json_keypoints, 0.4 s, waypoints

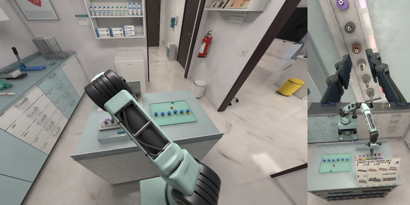R 550 313 958, 1 0 -100, 100 -1 1, 33. Base. Camera 2 123 1572, 72 -12 -68, -16 -99 0
{"arm": {"points": [549.1, 313.3, 1078.4, 523.6, 313.6, 958.2, 576.4, 312.9, 958.6]}, "base": [0.0, 0.0, 0.000]}

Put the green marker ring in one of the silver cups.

{"arm": {"points": [573.6, 233.1, 1098.6, 547.9, 240.5, 978.1, 603.8, 226.5, 979.1]}, "base": [0.1, -0.7, 0.000]}
